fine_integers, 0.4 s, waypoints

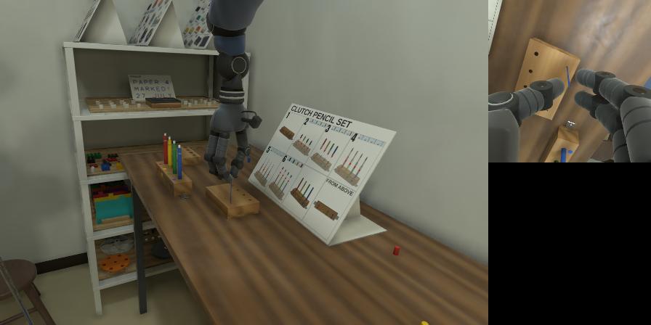R 651 -237 125, 1 0 -100, -99 -17 -1, 13, tips 0 -18 176, 15 17 178, -15 17 178. Base. Camera 178 -846 412, 62 72 -32, 77 -64 5
65073,-23743,12525,-23987,20268,-112,1263,0,-1808,17641,1517,1692,17837,-1517,1719,17807,0,0,0

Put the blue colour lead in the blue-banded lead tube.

65074,-23749,12528,-23984,20268,-116,0,0,-1008,17541,1517,592,17537,-1517,1786,17804,-15,20,0
